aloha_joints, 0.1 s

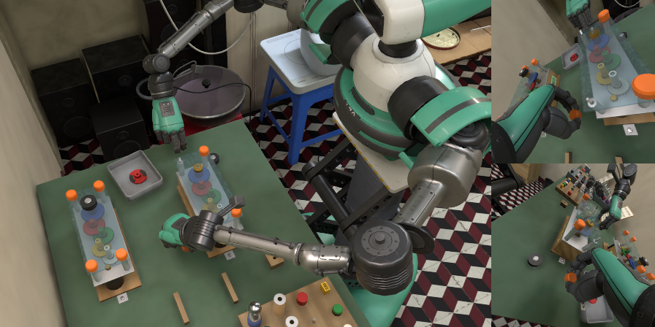R joints 78 71 -85 95 118 -60 -70, 467 -271 78, 0 0 -100, 14 99 0, 14, tips 15 34 123, 24 63 125, 6 64 125, -10 43 56, -22 42 51. L joints 95 34 -105 83 109 -41 -29, 552 39 78, -1 1 -100, -36 93 1, 15, tips 16 -34 123, 24 -63 125, 6 -64 125, -10 -43 56, -22 -42 51. Torso joints 245. Base. Camera 664 627 1085, -26 -58 -77, -91 41 0
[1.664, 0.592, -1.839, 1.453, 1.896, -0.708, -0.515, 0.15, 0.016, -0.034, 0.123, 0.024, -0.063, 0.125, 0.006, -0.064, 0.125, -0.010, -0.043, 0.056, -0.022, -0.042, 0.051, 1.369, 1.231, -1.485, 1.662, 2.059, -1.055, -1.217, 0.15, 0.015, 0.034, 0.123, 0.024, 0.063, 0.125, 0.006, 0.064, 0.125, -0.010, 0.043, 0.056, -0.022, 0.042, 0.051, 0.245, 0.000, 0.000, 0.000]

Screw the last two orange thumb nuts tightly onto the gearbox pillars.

[1.769, 0.605, -1.935, 1.542, 1.811, -0.640, -0.266, 0.00, 0.016, -0.054, 0.116, 0.022, -0.054, 0.122, 0.006, -0.052, 0.120, -0.010, -0.043, 0.055, -0.022, -0.042, 0.051, 1.398, 1.199, -1.469, 1.637, 2.069, -1.150, -1.268, 0.00, 0.016, 0.055, 0.115, 0.022, 0.052, 0.121, 0.006, 0.053, 0.120, -0.010, 0.044, 0.056, -0.021, 0.041, 0.051, 0.245, 0.000, 0.000, 0.000]
